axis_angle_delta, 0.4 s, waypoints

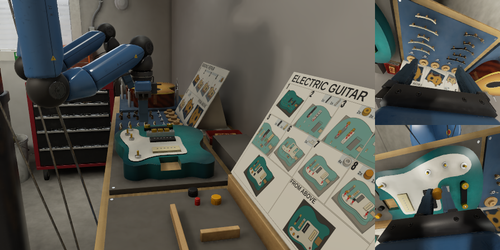R 342 -62 997, 0 -1 -100, 14 99 -1, 24. L 352 286 1056, 37 0 -93, 0 100 0, 94. Base. Camera 151 -1036 1260, 32 90 -28, 94 -33 1

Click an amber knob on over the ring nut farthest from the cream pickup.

right position: -2.4 7.9 0.0; rotation: 0.92 0.40 -0.05 0.5; gripper: 1.5
left position: 0.0 0.0 0.0
base: 0.0 0.0 0.0
